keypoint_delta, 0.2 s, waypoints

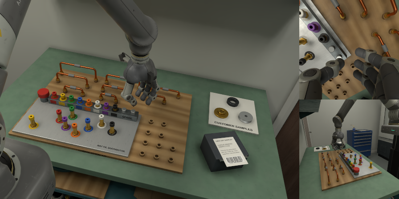R 21 652 755, 4 100 3, 75 -5 66, 22, tips 0 -23 175, 30 22 178, 0 22 178, -30 22 178. Base. Camera 758, 6 65 75, 100 -9 0

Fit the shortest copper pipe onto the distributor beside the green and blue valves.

R451500529509500499487500505t500499500i500499500m500499500r500499500 B501500500
